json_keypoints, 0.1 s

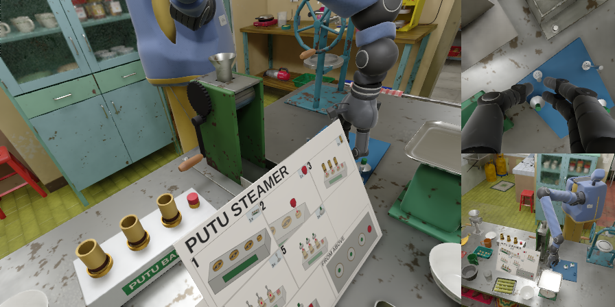R 630 -703 99, -7 6 -100, -33 94 7, 17, tips 0 -21 177, 15 19 178, -15 19 178. Base. Camera 469 -1295 529, -23 77 -59, 97 20 -11
{"arm": {"points": [637.8, -709.5, 218.3, 636.1, -720.3, 97.3, 623.9, -685.5, 100.1], "thumb": [0.0, -20.6, 176.8], "index": [15.2, 19.2, 178.0], "middle": [-15.2, 18.6, 178.2]}, "base": [0.0, 0.0, 0.000]}

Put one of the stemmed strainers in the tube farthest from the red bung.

{"arm": {"points": [636.3, -707.5, 202.3, 634.4, -718.0, 81.4, 622.4, -683.6, 84.1], "thumb": [0.0, -20.0, 176.5], "index": [15.2, 19.1, 178.0], "middle": [-15.2, 18.7, 178.2]}, "base": [0.0, 0.1, 0.000]}
